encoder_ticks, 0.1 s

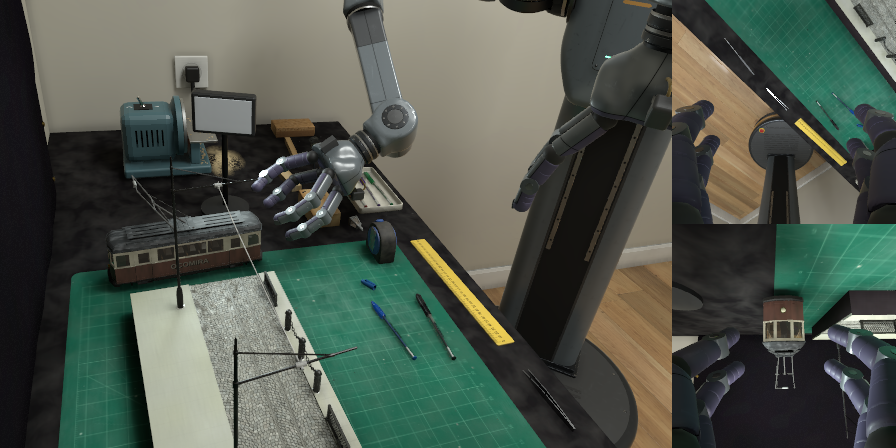R joints 71 97 -124 130 -16 -66 34, 504 -510 103, 66 -53 -53, 63 78 0, 97, tips 22 -58 176, 22 58 176, -22 58 176, -22 -58 176. L joints 99 21 -88 69 -84 97 -42, 657 -9 340, 0 0 -100, 0 -100 0, 151, tips 22 88 176, 22 -88 176, -22 -88 176, -22 88 176. Torso joints 635. Camera 1277 -63 625, -78 -33 -52, -44 89 9
2851,3154,639,3522,1870,1293,2431,97,22,-58,176,22,58,176,-22,58,176,-22,-58,176,3170,2284,1045,2830,1090,3157,1576,151,22,88,176,22,-88,176,-22,-88,176,-22,88,176,635

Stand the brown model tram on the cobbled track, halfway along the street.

2852,3141,643,3501,1877,1303,2435,93,22,-53,176,22,54,176,-22,54,176,-22,-54,176,3170,2283,1045,2828,1090,3157,1575,151,22,88,176,22,-88,176,-22,-88,176,-22,88,176,635
